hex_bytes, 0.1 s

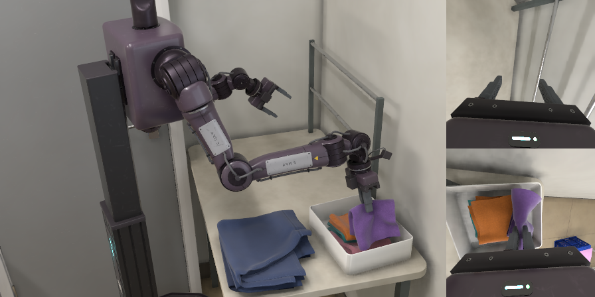R 370 918 1286, 18 97 -18, 28 -22 -93, 8. L 168 813 1836, 74 64 19, 62 -76 16, 80. Base. Camera 1081, -3 47 88, 100 7 0

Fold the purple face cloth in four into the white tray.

8037878067B87DA7F1F6680080080080080080046C800800800
